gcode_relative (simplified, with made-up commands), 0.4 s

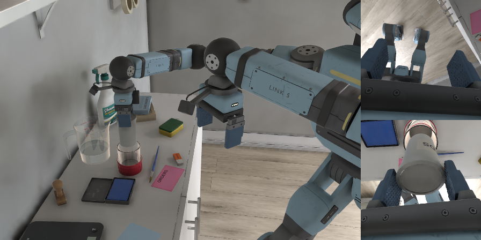R 633 -504 1063, 0 0 -100, -50 -87 0, 67. L 585 -75 1226, 0 0 -100, 0 -100 0, 94. Camera 1014 464 1650, -45 -74 -50, -85 52 0

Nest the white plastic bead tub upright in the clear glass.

T1 G91 G1 X0.3 Y0.5 Z-25.7 A0.0 B0.0 C0.0 S64.5
T2 G91 G1 X0.0 Y0.2 Z0.0
